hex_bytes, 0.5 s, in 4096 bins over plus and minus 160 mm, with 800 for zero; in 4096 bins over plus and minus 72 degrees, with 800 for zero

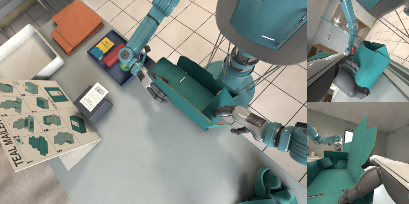R -45 625 250, 74 60 -30, 5 -49 -87, 96, tips 25 -10 124, 20 99 126, 4 106 126. L 170 568 94, -34 94 0, 62 22 -75, 60, tips 15 -9 124, 21 -83 126, 4 -84 126. Base. Camera 1463, -15 94 30, 99 15 0

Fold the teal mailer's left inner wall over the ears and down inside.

8008008008008008000008307C47FA8147D88098008008008008008008008008005C38008008007F37D97F3800800800800800800
